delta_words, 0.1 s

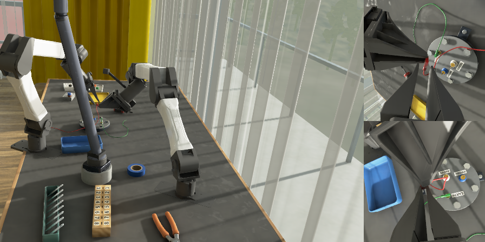R -284 566 1431, -68 71 -17, -16 8 98, 7. L -307 551 1432, 52 81 27, -80 57 -18, 18. Camera 690, 4 39 92, 100 -10 0

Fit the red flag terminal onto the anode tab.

R right 0 close 7 L right 2 down 5 near 3 tipnear 1
